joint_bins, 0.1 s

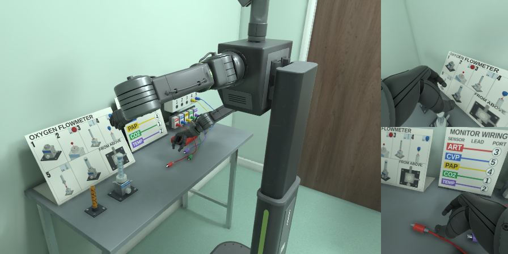R joints 32 33 -84 100 -8 -43 113, 421 5 73, 4 56 -83, 100 -8 -1, 15, tips 13 20 104, 12 59 105, 5 37 62, -9 34 55, -18 33 50. L joints 69 87 -95 142 14 -75 152, 435 331 311, 58 -27 -77, -42 -91 1, 21, tips 13 -16 104, 13 -63 106, 5 -36 62, -8 -34 55, -18 -33 50. Torso joints 885. Base. Camera -386 964 736, 55 -73 -40, -80 -61 1

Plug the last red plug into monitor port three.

127 128 128 128 126 129 128 47 128 128 128 128 128 128 128 128 128 128 128 128 128 128 128 128 128 128 128 128 128 128 67 128 128 128 128 128 128 128 128 128 128 128 128 128 128 128 128 128 128 128
